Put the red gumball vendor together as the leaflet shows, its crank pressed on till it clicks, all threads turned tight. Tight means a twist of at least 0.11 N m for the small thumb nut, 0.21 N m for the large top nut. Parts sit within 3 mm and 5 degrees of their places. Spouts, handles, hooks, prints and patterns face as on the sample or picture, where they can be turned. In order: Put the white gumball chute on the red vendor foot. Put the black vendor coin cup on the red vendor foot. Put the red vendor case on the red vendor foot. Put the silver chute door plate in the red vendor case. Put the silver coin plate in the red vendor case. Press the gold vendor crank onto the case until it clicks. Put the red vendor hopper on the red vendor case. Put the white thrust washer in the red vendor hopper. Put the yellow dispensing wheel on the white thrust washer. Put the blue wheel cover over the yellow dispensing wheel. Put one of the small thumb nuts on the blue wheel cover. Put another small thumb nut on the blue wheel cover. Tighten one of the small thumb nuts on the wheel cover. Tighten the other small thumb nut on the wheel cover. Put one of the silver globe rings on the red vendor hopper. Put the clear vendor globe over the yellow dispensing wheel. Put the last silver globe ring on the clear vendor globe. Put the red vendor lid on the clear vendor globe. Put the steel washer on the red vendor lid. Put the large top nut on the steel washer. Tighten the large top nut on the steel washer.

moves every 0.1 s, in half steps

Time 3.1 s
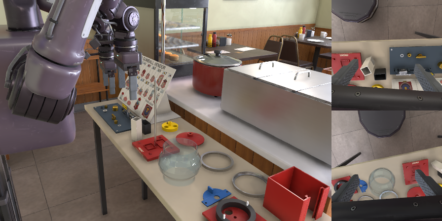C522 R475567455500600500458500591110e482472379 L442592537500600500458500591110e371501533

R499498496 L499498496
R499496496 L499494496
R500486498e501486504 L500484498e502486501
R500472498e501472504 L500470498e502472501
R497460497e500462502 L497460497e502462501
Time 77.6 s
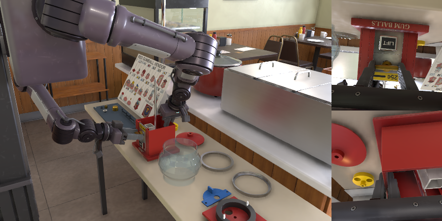C522 R505626518475588540415500448004e523529424 L478627500581531550448501585043e372574508

L505498503
R495498495 L510498506
R490498494 L513498509
R488498493 L517498510
R485500491 L522498513
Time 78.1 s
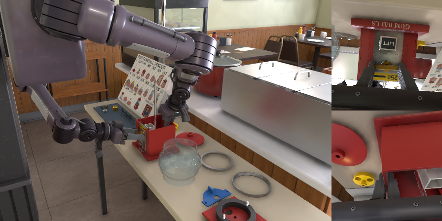C522 R505626518477588540415501448004e523529424 L479627501581532549448500585043e372574509

R483500490 L527498518
R481500488 L530498521
L532498521
L530496519
R483502492 L520496513
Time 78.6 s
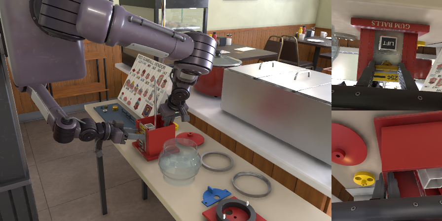C522 R505625518477588541415502448004e523529423 L479627501581532549448500585043e372574509

R488502495 L512498507
R493500496 L505498503
R495500497 L498498499
L495498497e507502502
R498498499
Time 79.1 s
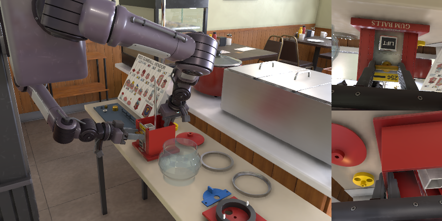C522 R505626518476588540415500447004e523530424 L479627501581531550448501585043e372574509

L497498497
hold
hold
R500498498500500500516 L497498497501500498510
L495498497501500498509
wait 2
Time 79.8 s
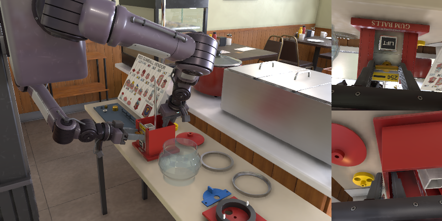C522 R505626518476588540415500447020e523530424 L479627501581531550447501585052e372574509

hold
hold
hold
hold
hold
R500478494 L483492490
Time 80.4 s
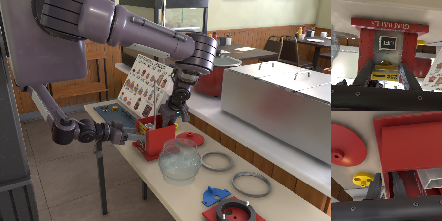C522 R505625518475588540415500447020e523530424 L478626500581530550447501585052e372574509

R505456488 L466486480503502503500e473490490
R510434481501498498500 L449484478514508513500e455482495
R513422470498496492512 L441484486525516525482e450474513
R527426452494490483500 L444492514536524534500e454466547
R536440433492484477500 L453500543541530539500
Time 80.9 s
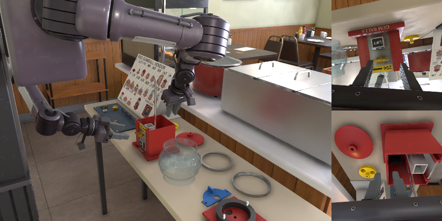C522 R510607509482591536418506443030e528519416 L464623500581537545464472589046e361568512

R547462418489480474500e517446452 L462504559543534539500
R551480409489480474500e512454451 L466504562543536539500
R553496402489480474500e508464444 L468506562542538537500
R553506400487480474500e505470447 L468508562542540535500
R551510402487482474500 L471508563544540534500
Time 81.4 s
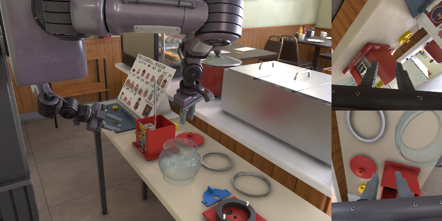C522 R525604484500597525434518427032e531507401 L455625518580550534512432573034e357552536

R552516404485480475500 L471508563543542532500
R551522402483480475500 L473506565540544529500
R552526404483480475500 L473508565540546529500
R550528407484480477500e496492462 L473508565542548526500
R550532407484482477500e494492467 L473508563539548523500
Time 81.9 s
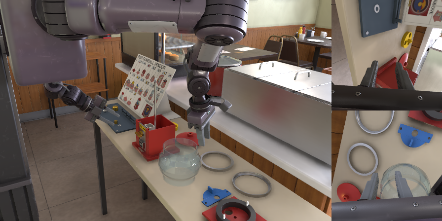C522 R539611458518598511454519413032e530504387 L448628536577560521555421526034e358532553

R548536407482482478500e496502468 L473508563538550521500
R547540410482480478500e490522461 L473508563540552521500
R546544412480480478500e489538455 L473506565540552519500
R544548414480482478500e486540462 L475506562537554515500
R545548418480482480500e484538469 L475506564536554513500
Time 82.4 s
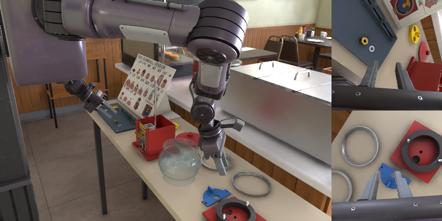C522 R553624434537593499474509404032e527510376 L441630554573568507566433466034e359515559

R540550424479482483500e489532474 L473508565536556511500
R532538440484486486500e492522484 L473506565535556510500
R522524457489492488500e493518487 L473508563535558508500
R511512477494496493500e495514495 L473508565534558506500
L473506565534558504500
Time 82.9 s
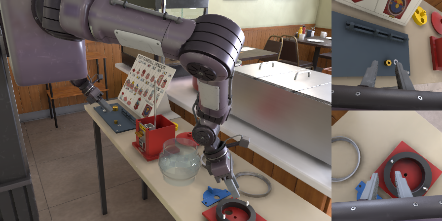C522 R559632422546588492483500401032e525516371 L434633573567574492537458417034e360511560

L473506563533560502500
L473506563532560498500
L471506563530560496500
L473504563530562494500
L472504561529560493500
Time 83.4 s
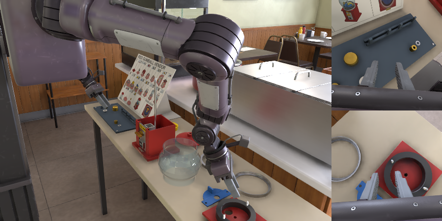C522 R559631422547588492483500401032e525516371 L426634591561576477481485403034e362517561

L473504554527556491500
L478502543521544493500
L483500529515532494500
L491500513507518496500
hold
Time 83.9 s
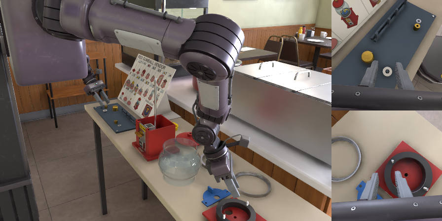C522 R559631422546588492483500401032e525516371 L422635600557576469452500412034e371526563

hold
hold
L497498497
hold
R501500498
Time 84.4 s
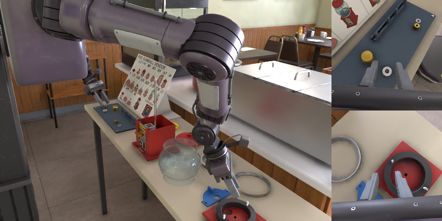C522 R559631422547588492483500401032e525516371 L422635600557576469452500412034e371526563

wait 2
R500500498
hold
R500502498
R501516496
R501532496
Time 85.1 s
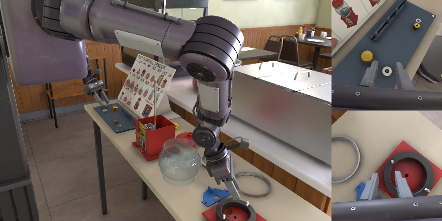C522 R560634422546588492483500401032e525517372 L422635600557576469452500412034e371526563

R501540498
R500540498
R500532498
R499522496
R499510496
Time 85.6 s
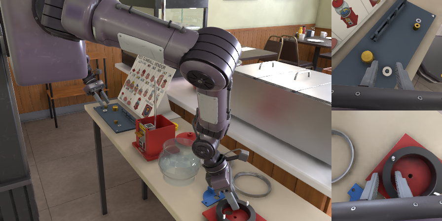C522 R560643422546588492483500401032e525522376 L422635600557576469452500412034e371526563

hold
R500500498
R500500498500500500468
hold
hold
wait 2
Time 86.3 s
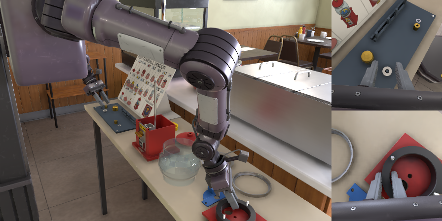C522 R560643422547588492483500401016e525522376 L422635600557576469452500412034e371526563

hold
hold
hold
R498474500500494500500
R494448508500488500500
R481424523500478500500e490472459
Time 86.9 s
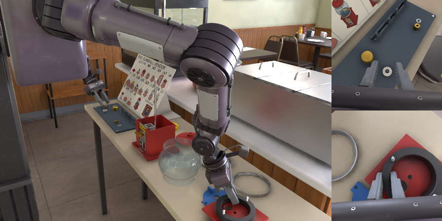C522 R559638423547588494487500401015e525519373 L422635600557576469452500412034e371526563

R465412542500468500500e490468459
R456410553500464500500
R452418562500464500500
R450424564500464500500
R450424564500464500500
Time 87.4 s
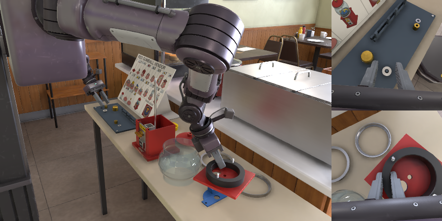C522 R547615438545588510521501402015e523511366 L422635600557576469452500412034e371526563

R448424565500464498500
R446426563500462498500e515472527
R444428564500462500500e518470537 Le504498501
R444428564498464500500
R445428568500464500500
